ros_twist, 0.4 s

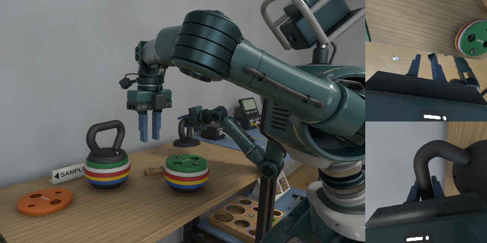R 452 -483 159, 82 -48 -30, -30 8 -95, 28. L 462 91 234, 0 -1 -100, -61 -80 0, 28. Base. Camera 293 753 412, 12 -97 -20, -99 -13 3

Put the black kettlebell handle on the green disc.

right_twist: {linear: {x: 0.000, y: 0.000, z: 0.000}, angular: {x: 0.00, y: 0.00, z: 0.00}}
right_gripper: {position: 0.000}
left_twist: {linear: {x: 0.000, y: 0.000, z: 0.000}, angular: {x: 0.00, y: 0.00, z: 0.00}}
left_gripper: {position: 0.028}
cmd_vel: {linear: {x: -0.003, y: -0.003}, angular: {z: 0.031}}
